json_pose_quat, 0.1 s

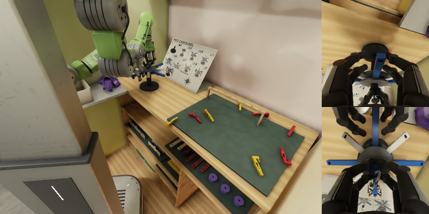R 560 -317 169, 0 -1 -100, 71 70 -1, 4, tips 20 -8 145, 18 12 145, -18 7 144, -18 -6 144. L 486 -247 118, 32 -30 -90, 68 73 0, 38, tips 18 27 147, 18 -27 147, -18 -27 147, -18 27 147. Base. Camera -445 -316 558, 80 -7 -60, -8 -100 0
{"right": {"position": [0.560, -0.317, 0.169], "rotation": [0.000, 0.384, 0.923, -0.003], "gripper": 0.004, "thumb": [0.020, -0.008, 0.145], "index": [0.018, 0.012, 0.145], "middle": [-0.018, 0.007, 0.144], "ring": [-0.018, -0.006, 0.144]}, "left": {"position": [0.486, -0.247, 0.118], "rotation": [0.209, 0.359, 0.906, -0.081], "gripper": 0.038, "thumb": [0.018, 0.027, 0.147], "index": [0.018, -0.027, 0.147], "middle": [-0.018, -0.027, 0.147], "ring": [-0.018, 0.027, 0.147]}, "base": [0.000, 0.000, 0.000]}

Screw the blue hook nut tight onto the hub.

{"right": {"position": [0.559, -0.318, 0.168], "rotation": [-0.001, 0.586, 0.810, -0.003], "gripper": 0.000, "thumb": [0.019, 0.006, 0.138], "index": [0.018, -0.011, 0.134], "middle": [-0.018, -0.009, 0.135], "ring": [-0.018, 0.008, 0.136]}}
